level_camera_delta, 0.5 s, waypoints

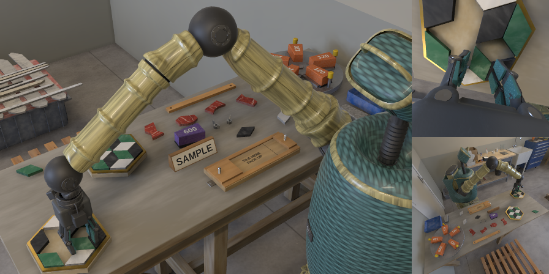R -331 990 830, 1 100 0, 80 -1 59, 52. Base. Camera 1039, 0 62 79, 100 0 0

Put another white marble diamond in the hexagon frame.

R512455505500494500500 B500500500
